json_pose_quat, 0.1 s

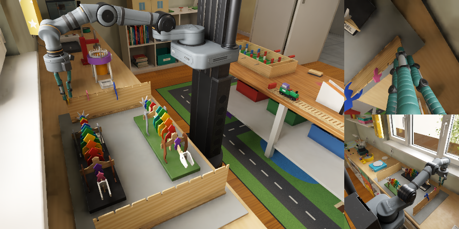R 733 -58 165, 3 -1 -100, 100 -7 3, 20. Base. Camera 797 1036 710, -42 -71 -56, -86 51 0
{"arm": {"position": [0.733, -0.058, 0.165], "rotation": [0.014, 0.732, 0.681, 0.010], "gripper": 0.020}, "base": [0.000, 0.000, 0.000]}

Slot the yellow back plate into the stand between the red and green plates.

{"arm": {"rotation": [0.014, 0.735, 0.678, 0.010], "gripper": 0.000}}
